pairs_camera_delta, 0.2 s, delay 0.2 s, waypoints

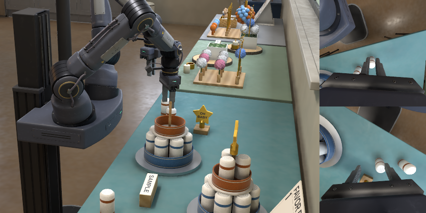R 34 -18 1860, -4 93 35, -32 -35 88, 70. L -38 -150 2016, -3 93 36, 55 -29 79, 16. Base. Camera 781, 3 -93 -36

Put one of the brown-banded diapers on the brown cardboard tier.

R: position x=+16 y=-3 z=+38 rotation rx=+0.1 ry=+1.0 rz=-0.1 | L: position x=-1 y=+0 z=-1 rotation rx=-0.6 ry=+0.1 rz=-0.5 | base forward=+0 left=+0 turn_left=+0.0
